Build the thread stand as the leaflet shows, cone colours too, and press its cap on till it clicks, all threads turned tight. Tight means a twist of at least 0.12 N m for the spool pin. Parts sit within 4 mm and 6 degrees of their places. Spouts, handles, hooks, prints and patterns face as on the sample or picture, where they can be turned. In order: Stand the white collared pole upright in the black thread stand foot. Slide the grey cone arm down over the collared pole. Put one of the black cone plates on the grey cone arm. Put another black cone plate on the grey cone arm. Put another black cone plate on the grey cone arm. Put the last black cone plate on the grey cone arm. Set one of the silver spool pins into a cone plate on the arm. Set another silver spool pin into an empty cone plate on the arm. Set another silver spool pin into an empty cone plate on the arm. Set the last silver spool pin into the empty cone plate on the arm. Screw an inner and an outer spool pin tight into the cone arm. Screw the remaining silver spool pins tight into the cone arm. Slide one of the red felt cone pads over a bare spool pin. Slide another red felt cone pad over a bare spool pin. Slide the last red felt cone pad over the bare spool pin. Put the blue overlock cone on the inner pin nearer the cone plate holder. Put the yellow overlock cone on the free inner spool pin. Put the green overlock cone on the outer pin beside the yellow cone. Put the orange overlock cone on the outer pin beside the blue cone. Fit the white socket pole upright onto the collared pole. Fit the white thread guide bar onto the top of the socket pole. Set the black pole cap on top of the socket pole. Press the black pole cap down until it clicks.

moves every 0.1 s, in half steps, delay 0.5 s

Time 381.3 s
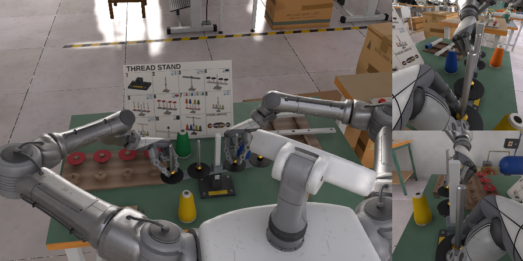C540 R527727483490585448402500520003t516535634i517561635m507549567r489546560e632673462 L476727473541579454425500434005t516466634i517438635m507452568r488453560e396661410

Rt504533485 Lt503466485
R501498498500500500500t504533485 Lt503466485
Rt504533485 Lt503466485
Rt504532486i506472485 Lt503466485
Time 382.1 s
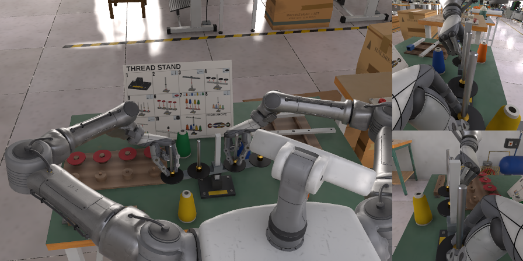C540 R527727482490584447402500519000t517540632i519551631m507549567r489546560e632674462 L476727474534579449416500445005t516466634i517438635m507452568r488453560e399663414

R502498515t502510496i500499498m500498504r500498505 L503498499499496502500t500501500i499500500
R502496515503496502500t499492500i498518503m500500507r500497507 L503498499498496503500i500499500
Rt498486501i497525504m500499507r500499506
R503500514t498486501i497526504r500499506 Lt500500499i500500499
Rt498491501i497515502m500500502r500500505 Li500499500
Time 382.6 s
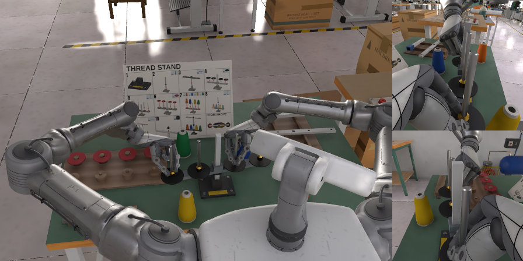C540 R527727482490584447402500519000t517540633i520550631m507549568r489546560e632674462 L476727474534579449416500445005t516466634i517438635m507452568r488453560e399664414

R503490499501502498500t500498501i499503501m500500502 L498490499501500498500t499503500i499495500m500500501
R504476505499504497500t500501500i500498500m500500502 L495476504502502497500t499505500i499490500m500499504r500502505
R508464521500498496500t500503500i500496500m500500502 L494462522501500498500i499492500m500501505r501503507
R513456536503484495500i500498500m500500502 L496446545501492503500t500501500m499501508r501503507
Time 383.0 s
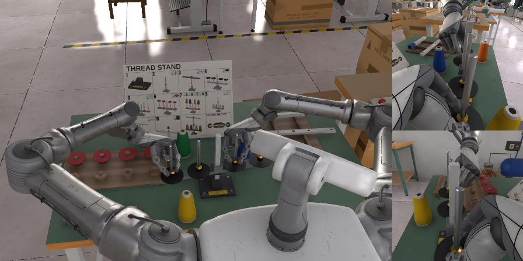C540 R527727485489585448402499518016t515528634i517574635m507547575r489544568e631674462 L476727474533579448417498444009t515469634i517436635m507452568r488453560e399663414

R517460537506470494500m500500502 L519446549501478503500r500501506
R520478524509456494500t500501500m500500502 L555462536501462498500m499499504e509468505
R523494512510450492500 L576486514499460497500m500500502r500500503e506470501
R525500506510448492500 L572510493501470498500m500500502e507480504
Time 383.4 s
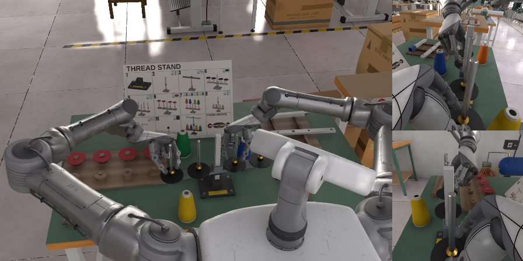C540 R528722487491585448402500518020t515526634i516577636m507547577r489544571e630672462 L475723476534579449417500444018t515474634i516428635m507452572r489455564e399662414

R529498506504448493500 L558526482501482498500m500500502e507492507
R535486512497448498500 L540530478m500500502
R538486511489454503500 L523522481
R538498500483462504500e450506509 L511512490
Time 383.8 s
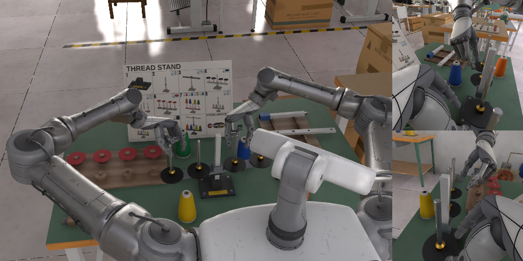C540 R533718494509588453401505490018t515527634i516576636m507547580r489544571e620670466 L485715485545578457431499427017t515473634i516426635m506452577r489456570e401656415

R535514489486474501500e476512504
R527524479
R518524478
R510514487
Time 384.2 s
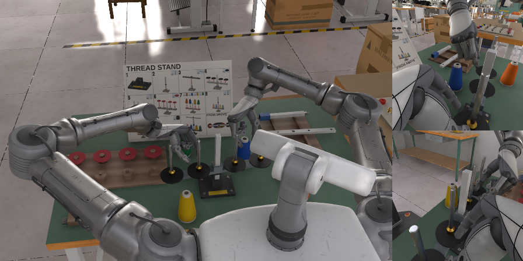C540 R540716496525587458411504455018t515527634i516576636m507547580r489544571e608670468 L494721482549578461437500422017t515473634i516426635m507453580r489456571e402655416

hold
L501498498
hold
R502498497499500502500
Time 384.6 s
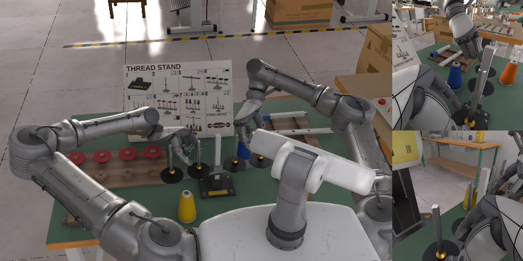C540 R546720493530585456416501445018t515527634i516576636m507547580r489544571e609673468 L494722481549578461437500422017t515473634i516426635m507453580r489456571e402655416

hold
R501498498500500500500
R504504493i500498500 L506504494t500498500i500502500
R511516483t501507499i501491498m500500499r500500499 L512514488502500501500t500493499i501507499m500500499r500500499
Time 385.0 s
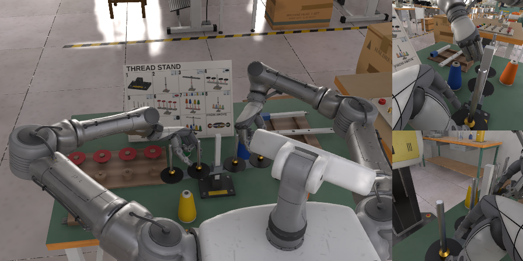C540 R546721493530585456416501445018t515527634i516576636m507547580r489544571e609673468 L494721481549578461437500422017t515473634i516426635m507453580r489456571e402655416

R514524478499502502500t500501500i500498500m500500501r500499500 L516518486t500500501i500500501m500500501r500500501
R515522479t501504499i501495499m499500500 L517516487501502503500t500497500i500503500m500500501r500501500
R509514485t500498501i500503501m500500501 L512512491t499502501i499498501r500500501
R505506491 L506506494t500501500
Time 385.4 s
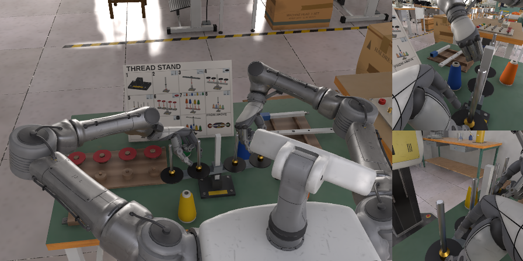C540 R546721493530585456416501445018t515527634i516576636m507547580r489544571e609674468 L495722481549578461437500422016t515472634i516426635m507453580r489456571e402655416

Ri499503500 Li500499500
hold
Rr500501500
hold
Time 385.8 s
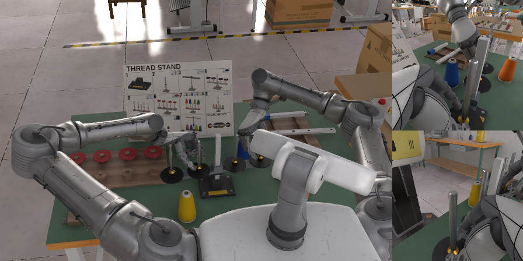C540 R549726489529585455416500446012t515531634i517571635m507547580r489543571e615677467 L497726479547579461437500423012t515469634i516429635m507453580r489457571e403655418

hold
hold
R501498498
R499498497
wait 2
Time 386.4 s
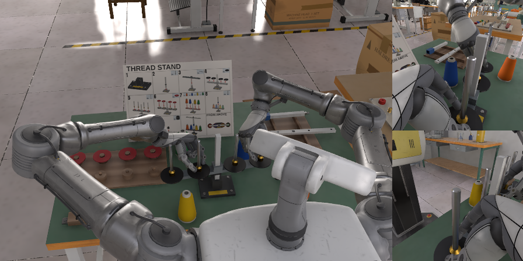C540 R549726489529585455416500446015t515529635i516574635m507547580r489544571e615677467 L497726479547579461437500423014t515471634i517428636m507453580r489456572e403655418

R501498498
hold
Rt501503499 Lt500498500i499502500
R501502498502500501500t501506499i500497500 L502502497t501495500i500505500
R501506498503502499500 L502506497i500505500
Rt500499500i500497500 Lt501496500i501506500
R501502498500502500500i500497500 L503500499501502498500t500501500i501506500
R501500498500504500500i500497500 L503498499501504498500i501504500
Ri500497500 L501498498500504500500t501487496i501512496m500500498r500500498
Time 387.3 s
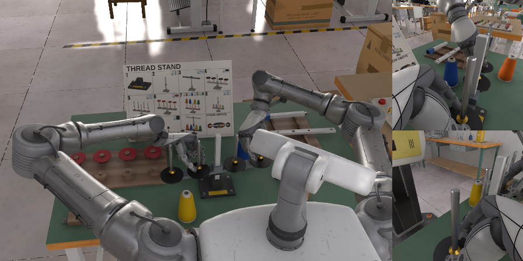C540 R548726489529585455416500446014t515530634i516574635m507547580r489544571e615677467 L497726479547579461437500423013t515470634i516429636m507453580r489456572e403655418

R502498497502502501500i500497500 Lt503473491i504524489m500500496r500500497
R502498497501504503500i500497500 L501498498500502500500t504465485i506532483r500500497
Ri500497500 L501498498500504500500t504466485m500500497r500500497
R501498498500504500500i501497500 Lt504466485i507532483m500500497r500500497
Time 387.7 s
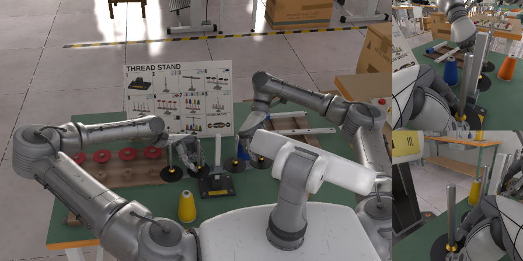C540 R548727489528585455415501447011t515531634i516570635m507547580r489544571e616677467 L498727479547579461436501423008t515468634i517435636m507453580r489456572e403657418

R501498498i501496500 L501498498500502500500t503467486i506532483m500500497r500500497
R501498498500502500500t501503499i501498499 L501498498500504500500t503467486m500500497r500500497
R501498498500504500500t503514497i502487495m500500498r500500498 L501498498t503467486m500500497r500499497
Rt505525492i504476489m500500496r500500497 L501498498500504500500t503466486m500500497r500499497
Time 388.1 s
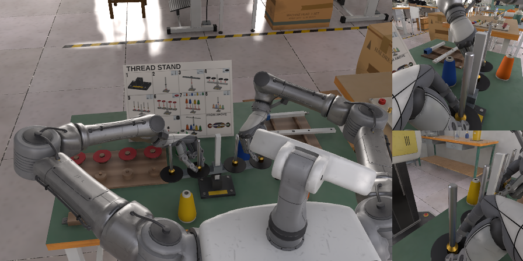C540 R549727489526585455414500449010t515530634i517566636m507547580r489544571e617677466 L498727479546579460434500425004t516466634i517437635m507453577r489456569e403658419

R504498498500504500500t506532487i506469484r500500497 Lt503466485m500500497r500499497
R504498498500504500500t506530487i506469484m500500496r500500497 L503496499500504500500t503466485m500500497
Ri506468484m500500497r500500497 Lt503466485m500499497r500499498
Rt501520491i505477488m500500497r500500497 Lt503468486
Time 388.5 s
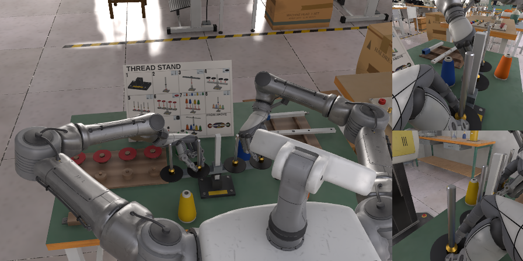C540 R548727489526585454413500451008t516532634i517564635m507547580r489544571e618677466 L498727479545579458432500426004t516465634i517437635m507453573r489456565e403659419

Rt501521491i505476488m500500497r500500497 L500498496t503468486r500498499
Rt499492504i499507503m499500506r500500506 Lt503468486
Rt499496504i499504503 Lt503468486
Rt499498503i499503503 Lt503468486
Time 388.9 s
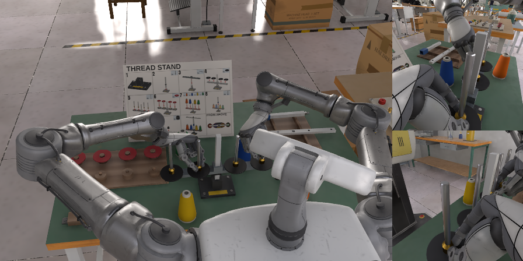C540 R548727489525585454411500454000t518545630i519555632m507547575r489544567e619677466 L498727479545579457430500428004t516465634i517436635m507452569r489455562e404659420

Rt500503501i500498501r500500501 L501498498t503468486
Rt501505500i501496500 L501498498500504500500t503468486
Ri501495498 L502498497500514500500t502468486i506533483
Rt501515494i503482493m500500498r500500498 L504498498502524501500t502468486
